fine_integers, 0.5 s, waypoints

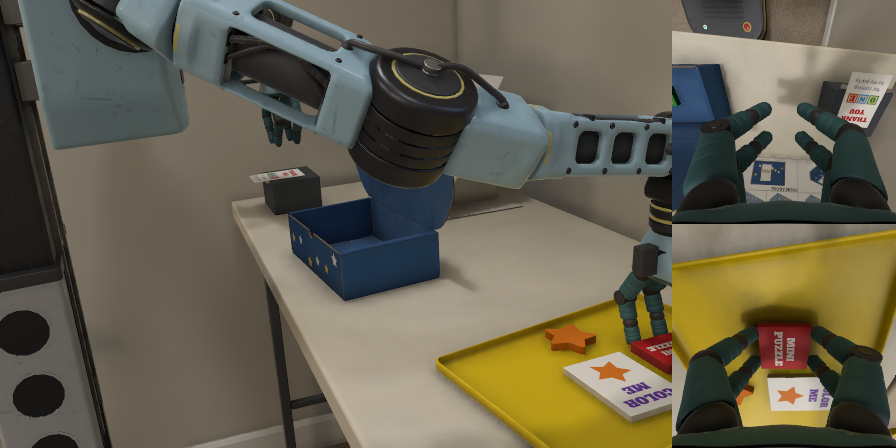R 559 -405 21, 0 0 -100, -5 -100 0, 52, tips 19 -33 131, 19 35 131, -19 35 131, -19 -35 131. L 354 334 186, 0 0 -100, 1 100 0, 25, tips 19 21 131, 19 -21 131, -19 -21 131, -19 21 131. Base. Camera 14 -870 389, 32 90 -30, 93 -36 -9
55944,-40479,2079,31398,-826,-27,5249,1855,-3341,13092,1857,3528,13127,-1857,3476,13123,-1857,-3459,13149,35360,33411,18644,97,31413,15,2548,1858,2101,13091,1857,-2066,13102,-1857,-2120,13108,-1857,2081,13118,0,0,0

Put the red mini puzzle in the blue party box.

55643,-40147,4079,31396,-823,-26,3613,1855,-2532,12907,1857,2124,12844,-1857,2163,12841,-1857,-2224,12861,35353,33462,18625,98,31417,9,2586,1858,2111,13135,1857,-2096,13127,-1857,-2094,13131,-1857,2098,13093,25,-30,3
